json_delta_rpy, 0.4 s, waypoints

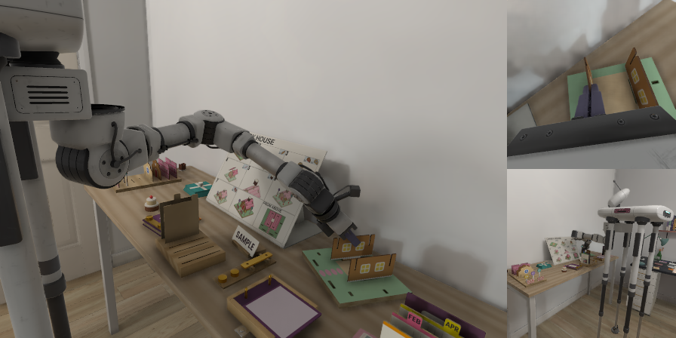R 828 -199 892, 66 -20 -72, -29 -96 0, 2. Base. Camera 210 -676 1301, 50 82 -29, 86 -51 4

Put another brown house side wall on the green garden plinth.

{"arm": {"position": {"x": 0.0, "y": 0.0, "z": -5.9}, "rotation": {"roll": 0.0, "pitch": 0.1, "yaw": 0.0}, "grip": 0.00}, "base": {"forward": 0.1, "left": 0.0, "turn_left": 0.0}}
